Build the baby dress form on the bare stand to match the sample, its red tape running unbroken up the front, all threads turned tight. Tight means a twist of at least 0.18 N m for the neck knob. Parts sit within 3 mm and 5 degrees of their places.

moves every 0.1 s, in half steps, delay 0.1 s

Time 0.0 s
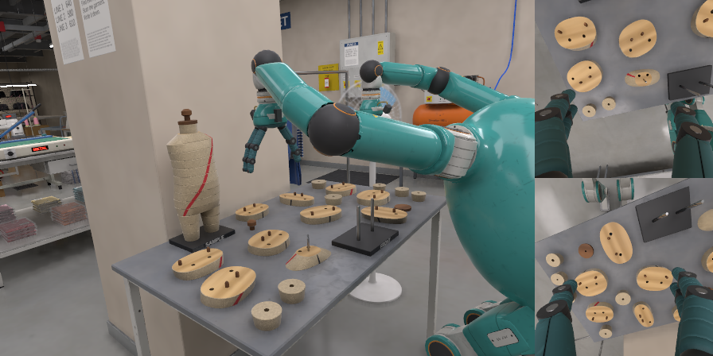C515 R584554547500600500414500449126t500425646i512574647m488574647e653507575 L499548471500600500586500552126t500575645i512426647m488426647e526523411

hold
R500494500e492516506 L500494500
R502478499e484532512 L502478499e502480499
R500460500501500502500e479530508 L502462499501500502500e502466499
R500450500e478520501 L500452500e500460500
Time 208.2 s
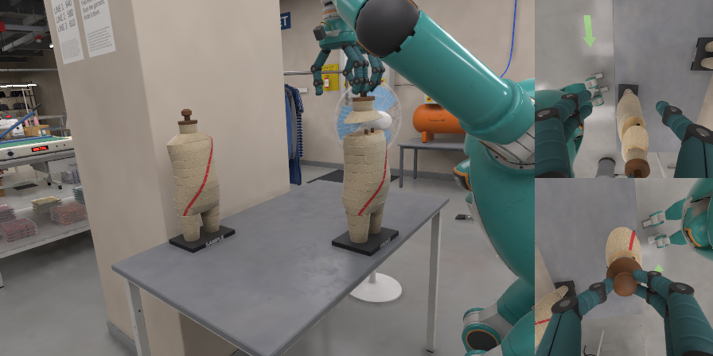C515 R565506503501600501569500427023t500479645i512520646m488520646e616479548 L539505462500600500430500571089t500554646i512448647m488447647e545482396

R500512498 L506512513504500498500
R500524500498498500500 L512526531509500491500
R500528502 L516544550527500473500
R500524502498496500500 L522556564545500454500
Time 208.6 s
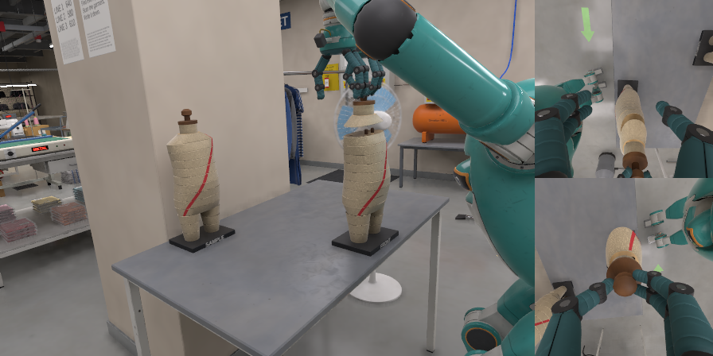C515 R565509503501600500569499428023t500479645i512520646m488520646e616480549 L540508465503600503430500571090t500554646i512448647m488447647e544483397

R500524498 L526562567560498441500
R500522498 L530562567565498436500
R500520500500498498500 L536560566562500440500e484574450
R500518500500496498500 L544558567551500452500
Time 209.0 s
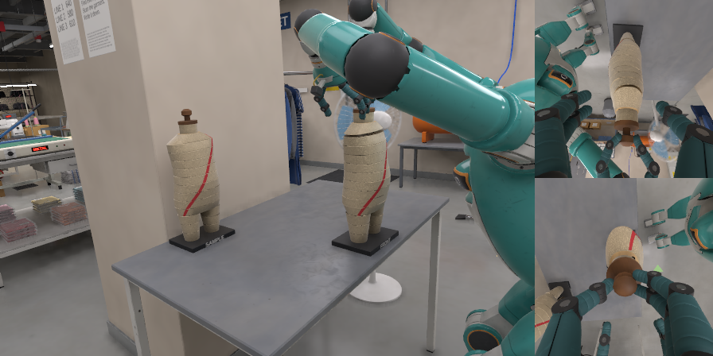C515 R565514503501600499570499429023t500479645i512520646m488520646e615483552 L547521480539583539429500571090t500554646i512448647m488447647e539497388

R502512500 L550556565533500468500
L551552558518500484500
R500504500500500500500 L542542545509500493500
L528528529
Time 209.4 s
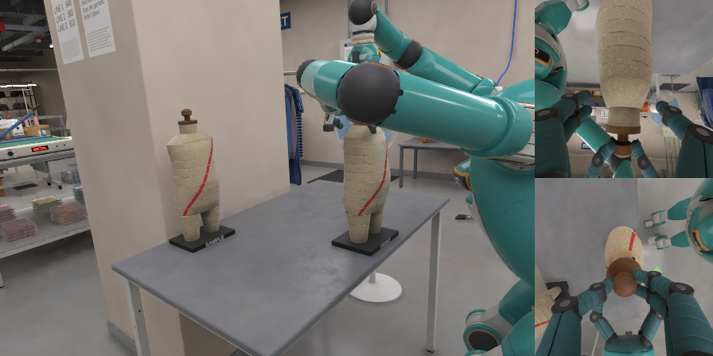C515 R565516503501600499572499430023t500479645i512520646m488519646e615484552 L559533496557558558429499571090t500554646i512448647m488447647e535507387

L514512513
L504504504
hold
hold
hold
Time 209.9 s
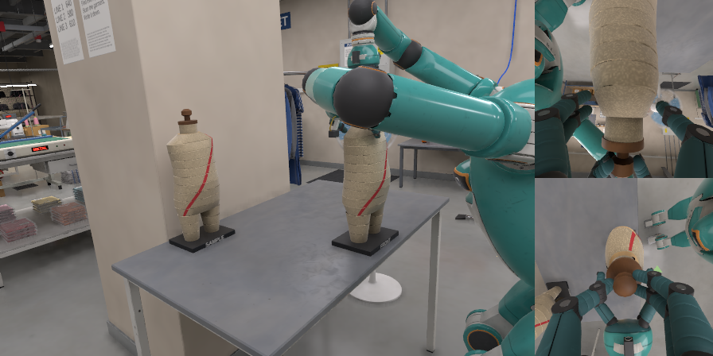C515 R565516503501600499572499430023t500479645i512520646m488519646e615484552 L561536498558557558429499571090t500554646i512448647m488447647e534508390

Rt500522491i500482493m500482493 Lt500495500i500505500m500505500
Rt500527487i500478491m500477491 L498500500498500500500
Rt500528487i500477491 Lt500495500i500505500m500505500
Rm500477491 Li500505500m500505500
Li500505500m500505500
R500504500500508500500 Lt500498500i500505500m500505500
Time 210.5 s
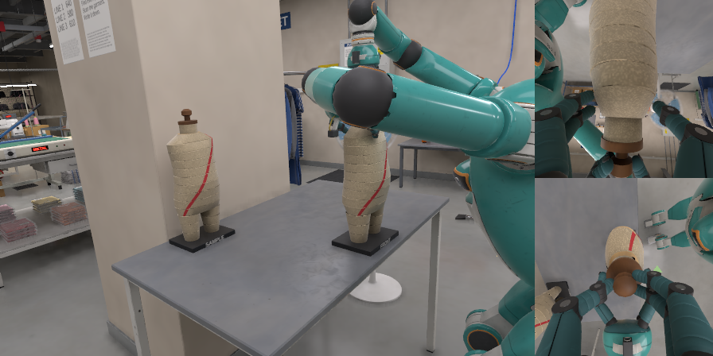C515 R565516503501600499572499430022t500480645i512519646m488519646e615484552 L561536498558558558429500571079t500549646i512453647m488453647e534508390

R502504500500550500500e512484501 Lt500497500i500500499m500505500
R502504502500594500500 Lt500497500i500499500m500505500
R502504502500616500500e522474497 Lt500497500m500505500
R502504502500618500500 Lt500497500m500505500
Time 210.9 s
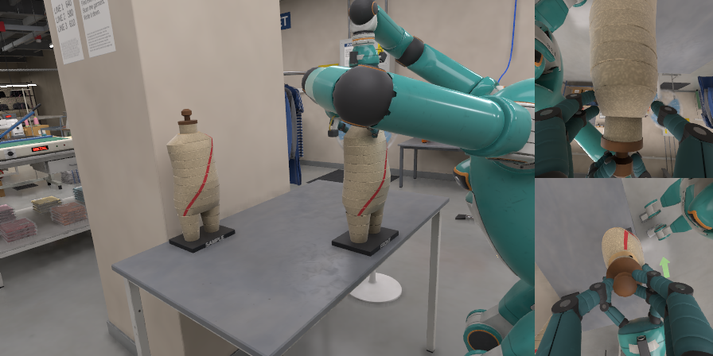C515 R566516503500600499543499410022t500480645i512519646m488519646e617481552 L561535498558558558429500571073t500546646i512454646m488458647e534508390

R500504502500602500500e517476494 Lt500496500m500505500
R500504500500586498500 Lt500499500i500501500m500501500
R502504500500572498500 Lt500488499i500510500m500509499
R500504500500564500500e513486494 Lt500475496i500520498m500518497
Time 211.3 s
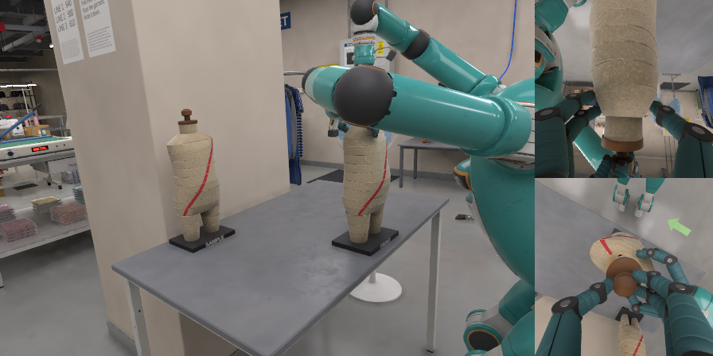C515 R566516503500600499470499405022t500480645i512519646m488519646e621476551 L561535498558558558429500571070t500544646i512454647m488461647e534508390

R500504502500562500500 Lt500467492i500526496m500525494
R502504500500560500500
R500504500500560500500 Lt500466491i500527496m500527494
R500504500500562500500e500500500
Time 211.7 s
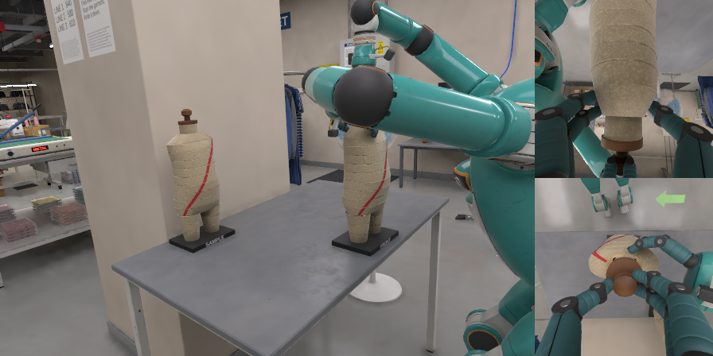C515 R566516503500600499431499427022t500480645i512519646m488519646e623474550 L561535498558558558429500571065t500541645i512457646m488463646e534508390

R500504500500562500500 Li500527495
R500504500500556500500
R500504500500536498500
Re496504502
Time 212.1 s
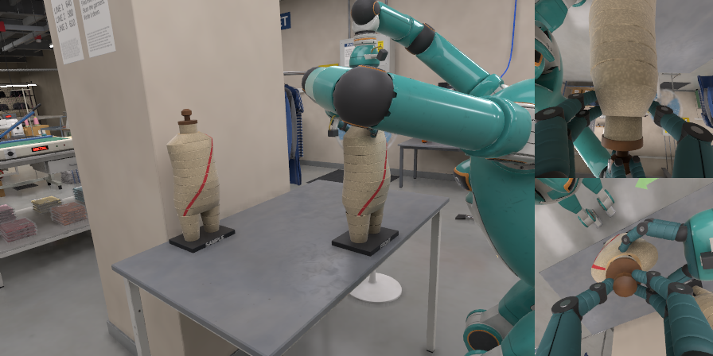C515 R566516503499600500407499462022t500480645i512518646m488519646e624473550 L561535498557558558429499571064t500541645i512457646m488463646e534508390

R500504502500504500500
hold
hold
hold
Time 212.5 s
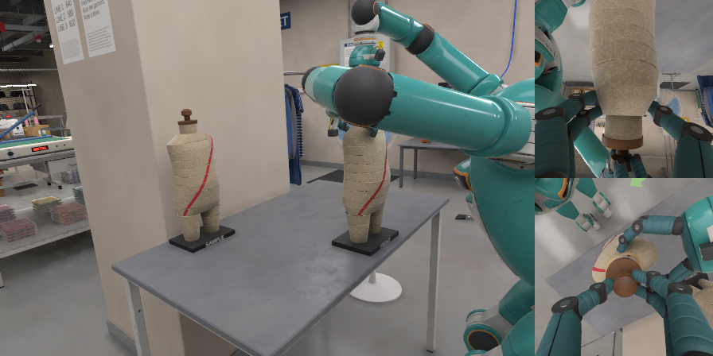C515 R566516503499600499405499468022t500480645i512518646m488519646e623473550 L561535498557558558429499571062t500540645i512458646m488464646e534508390

R500502500t500515495i500489496m500488496 L500500500t500483497i500513499m500513498
R502500498t500500501i500499500m500499500 L502498500t500499500i500500501m500500501
Rt500499500i500501500m500501500 L502498500500500500500t500502500i500498500m500498500
Rt500498500i500503500m500502500 Lt500503500i500497500m500497500
Rt500497499i500504500m500503500 L500500502t500503500i500496500m500497500
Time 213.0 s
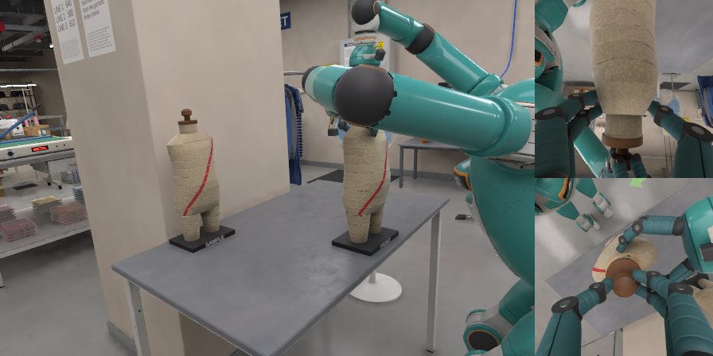C515 R566516503499600500405499469025t500478646i512519646m488521647e623473550 L561535498557558558429499571065t500542645i512457647m488463647e534508390

R500496500t500492500i500509500m500509500 L498498500t500507500i500493500m500490500
R500480500t500484500i500517500m500519499 L491492489t500516500i500486500m500482500
R504462498m500515500 L479482472t500513500i500490500
R517442492i500510500m500509500 L458468449
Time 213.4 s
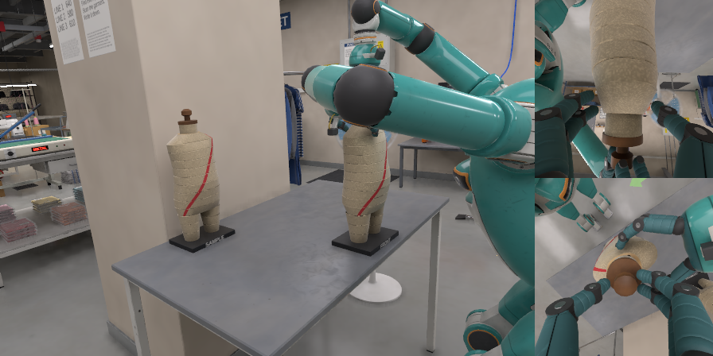C515 R566515503499600499405499469042t500470645i512528646m488529647e623473549 L560534498557558558429499571081t500550645i512449647m488453647e535508389

R533434486 L442456432
R554448480e522482499 L437454427
R568470476e523490511 L444458432
R558486479 L458470453
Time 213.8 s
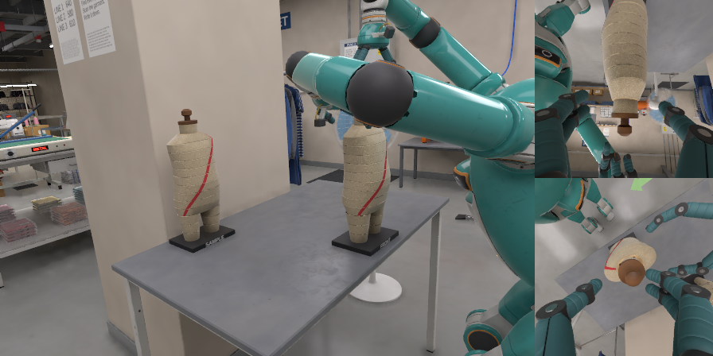C515 R573503500499600500405499469060t500461645i512538646m488538647e627469547 L549526484557558559429499570097t500558645i512444647m488444647e538507380

R543494485e511500509 L474482471
R521500491e503502506 L488490487
Re498504504
hold
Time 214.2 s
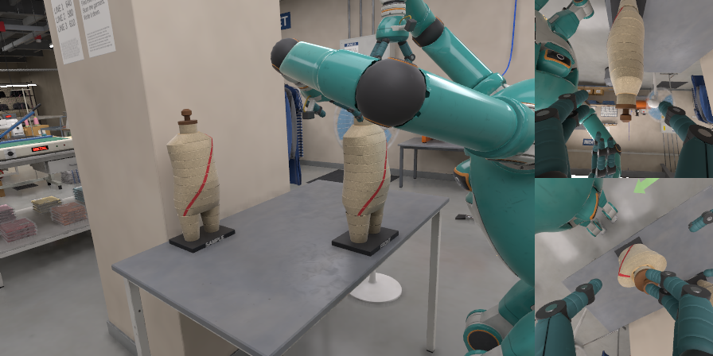C515 R583501497499600500405499469060t500461645i512538646m488538647e630468549 L543521477557558558429499570097t500558645i512444647m488444647e540507377

L500502500
hold
hold
hold
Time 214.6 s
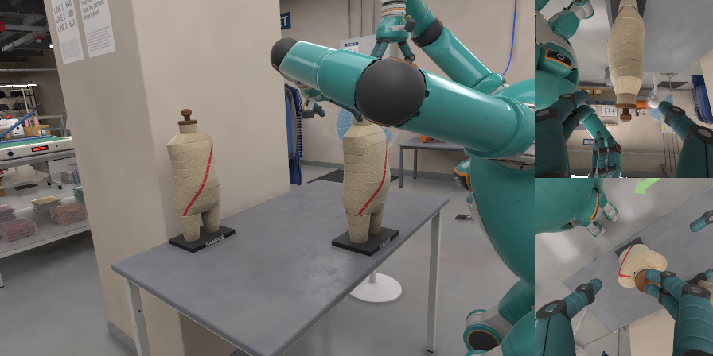C515 R583501497499600500405499469060t500461645i512538646m488538647e629468549 L543521477557558558429499571097t500558645i512444647m488444647e540507377

hold
hold
hold
hold
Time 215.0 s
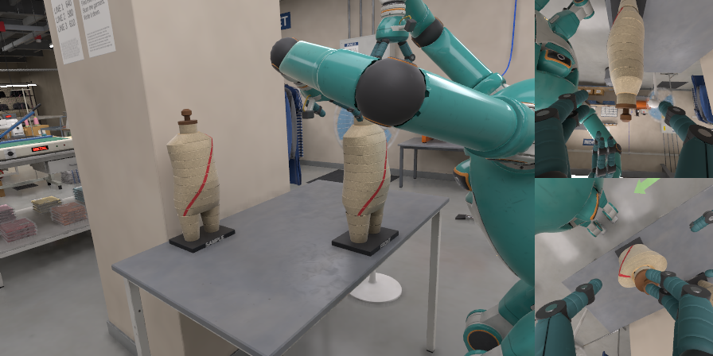C515 R583501497499600500405499469060t500461645i512538646m488538647e629468549 L543521477557558558429499571097t500558645i512444647m488444647e540507377

hold
hold
hold
hold
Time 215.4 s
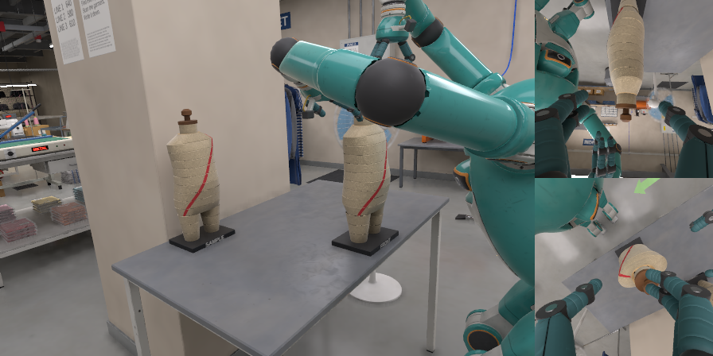C515 R583501497499600500405499469060t500461645i512538646m488538647e629468549 L543521477557558558429499571097t500558645i512444647m488444647e540507377

done
